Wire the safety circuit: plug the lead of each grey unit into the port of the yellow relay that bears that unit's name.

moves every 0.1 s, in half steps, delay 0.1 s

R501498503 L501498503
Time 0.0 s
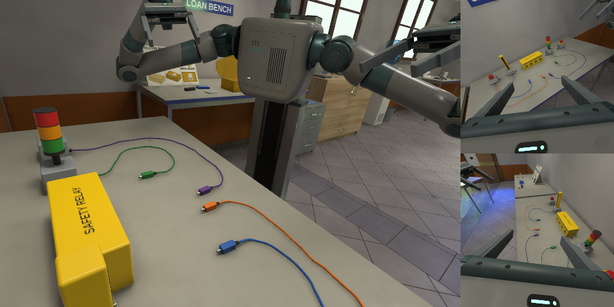C525 R459508449536551422407513465128e393541530 L580508383415549480481509598128e682539430

R499504502 L501502503
R499516502e500520500 L499516502e500516500
R498534504e502538501 L498534504e500534500
R498552504e503554503 L498552504e499552502
R501558503e502560505 L499556502e499556502
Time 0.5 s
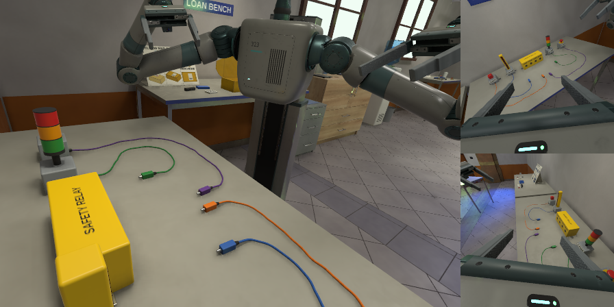C525 R459510449536551422407513465128e393544530 L580511383415549480481508598128e682542431

R501556503e503558503 L501556503e499556502
R501552503e502554501 L501550503e500552500
R501548503e500552500 L500548504e500550500
R499546502e501548498 L499546502e501546498
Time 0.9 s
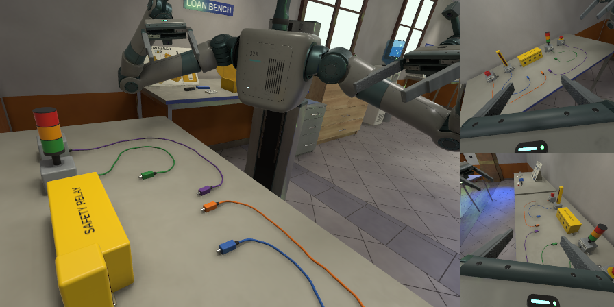C525 R459520449536551422407513466128e393554531 L580521383415548480481508598128e682552431

R498538504e498542495 L499538502e502538496
R498524504e497528492 L499524502e502524494
hold
hold
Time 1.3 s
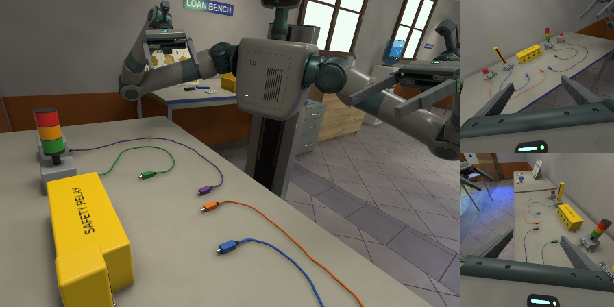C525 R459527449536551422407513465128e393561530 L580528383415549480481508598128e682559431

R501500503
hold
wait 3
L499498502
L496500498
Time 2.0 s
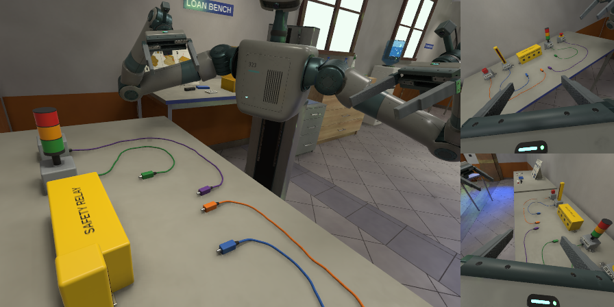C525 R459528449536551422407513466128e393561530 L580528383415549480481508598128e682559430

L493502495502498501500e498502495
L489504491504498502500e492504488
L485506489506496502500e490506487
L480508485506496502500e489506485
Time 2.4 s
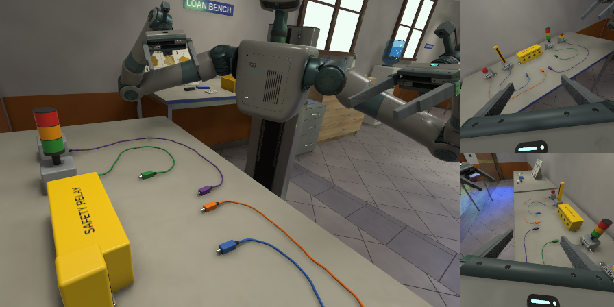C525 R459528449536551422407513466128e393561530 L578529382415548480480507598128e681559430

L477510482506494502500e487506484
L474512480507494503500e486506481
L472512478507494503500e484506480
L469514476507494503500e483506478
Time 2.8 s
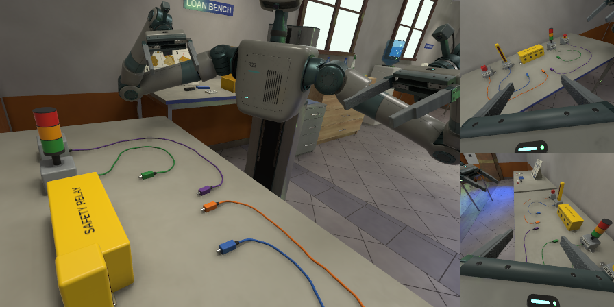C525 R459528449536551422407513466128e393561530 L574531379415548479477503597128e679560427

L463516474507494503500e480506474
L459518474509494504500e479504474
L455520473509492504500e479504474
L453520472510492502500e477506471
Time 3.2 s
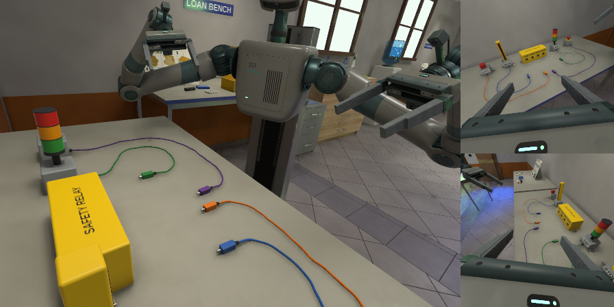C525 R459528449536551422407513466128e393561530 L568534374415548479474497597128e676561423

L450522470508492501500e475504468
L448522469508492501500e472500464
L445524471508492501500e470500463
L443524472508492501500e470498463
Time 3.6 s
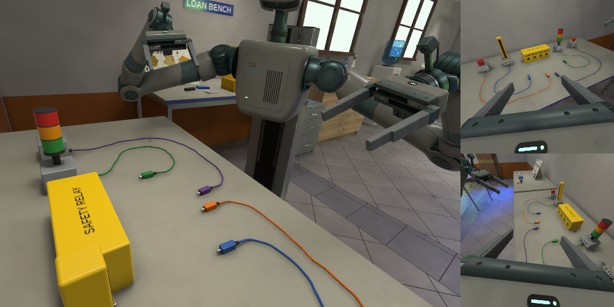C525 R459528449536551422407513466128e393561530 L559538368415548477470491595128e672561417

L440526473508492501500e466494462
L437526474508490501500e466492462
L436526476507490499500e466492462
L438526478504492500500e465490464
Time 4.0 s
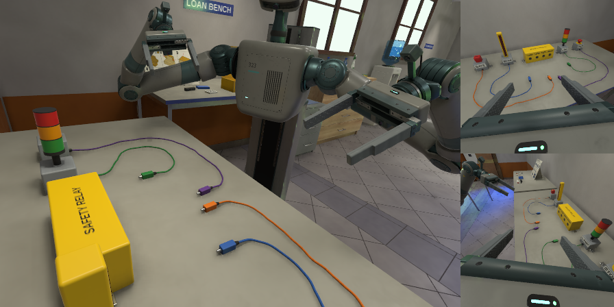C525 R459528449536551422407513466128e393561530 L549543363416549476465486593128e667560411

L438526478505492498500e468486463
L439528481503492499500e467484465
L440528482503492497500e470478463
L442528482502492496500e469478465
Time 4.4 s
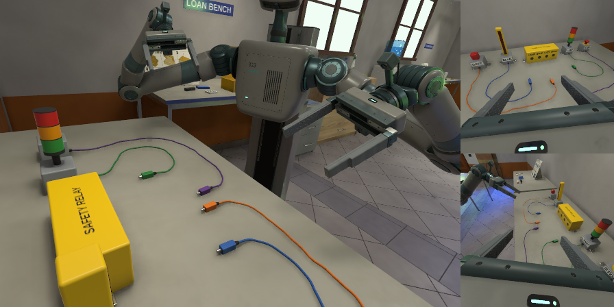C525 R459528449536551422407513466128e393561530 L538548359418551473461484591128e661558405

L444528483502492496500e471474466
L448526485499492497500e472472469
L452526484497494497500e473472471
L456526486497494497500e472474473
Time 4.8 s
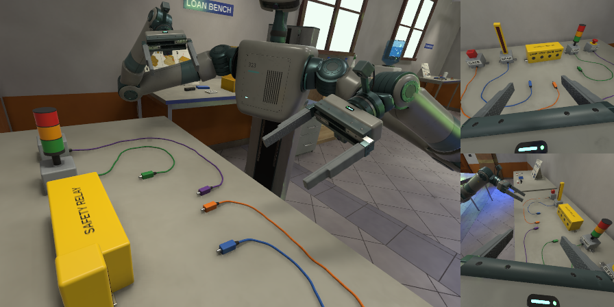C525 R459528449536551422407513466128e393561530 L528553356421553470456484589128e656553399

L459526485498494495500e475468472
L464526487498494495500e476468475
L469524487495494496500e477466477
L472524488495494496500e478470480
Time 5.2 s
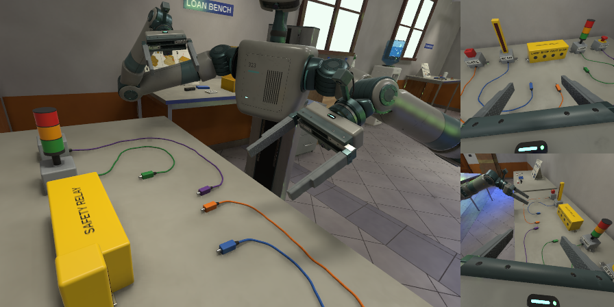C525 R459528449536551422407513466128e393561530 L521558353424555467453487587128e652548394

L477524488495494496500e482468482
L479522487495496496500e484466482
L484520487493496495500e483468484
L488518486493496495500e488466486
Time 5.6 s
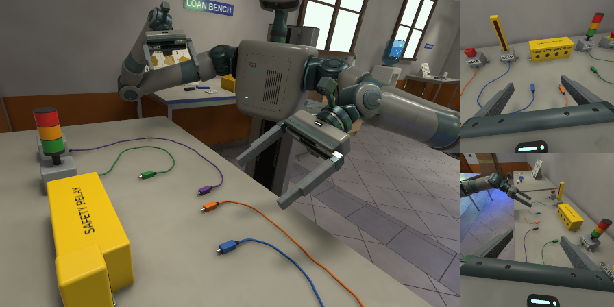C525 R459528449536551422407513466128e393561530 L517563350426556463450491586128e649542391

L492518488495496496500e489470489
L495516487495496496500e485472489
L496514490495496496500e487476490
L498514490495496496500e489476491
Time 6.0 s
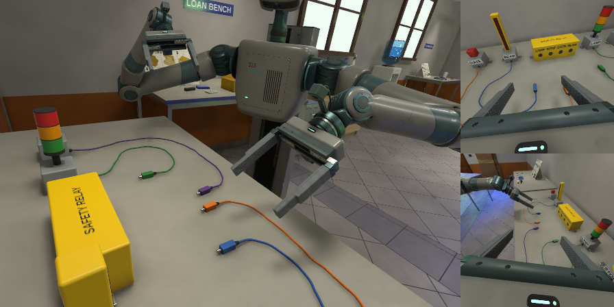C525 R459528449536551422407513466128e393561530 L516566348429557459447495585128e647537389

L499512491e494476493
L499508491497498497500e496480494
L501508492497498497500e492484494
L502506494e495486496
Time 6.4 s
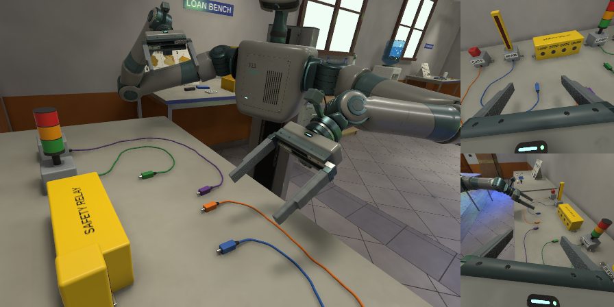C525 R459528449536551422407513466128e392561530 L515568346430557457446498584128e646533388

L502504496496498498500e497488497
L502504496
hold
hold
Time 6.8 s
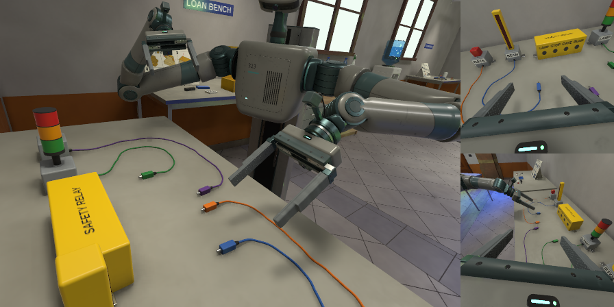C525 R459528449536551422407513466128e392561529 L515570345431557455445500584128e646531388

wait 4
L501496503
hold
hold
L501496503
hold
hold
L499500502500500500460
L494514498500500500460
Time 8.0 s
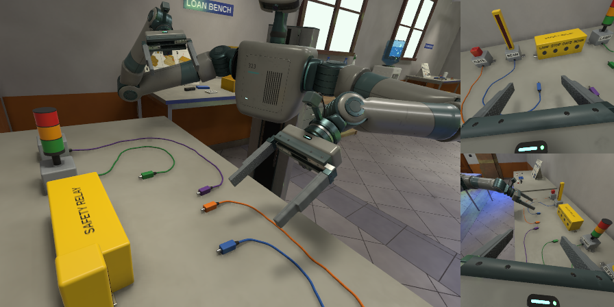C525 R459528449536551422407513466128e392561529 L515569345431557455445500584128e646531388

L485530494500500500460
L477550488500500500460
L472564484500500500460
L471570481498502499486e460530486
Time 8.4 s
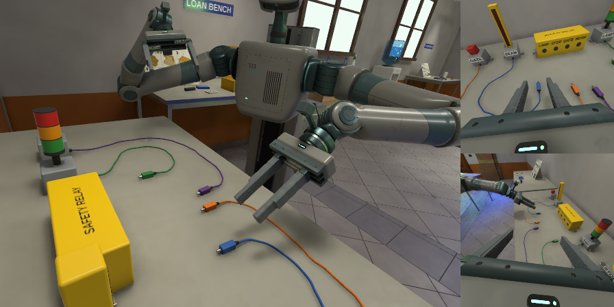C525 R459528449536551422407513466128e392561529 L513575343431557455445500584040e644533387

L471568481
L476558486
L479548489500500500494
L482536490
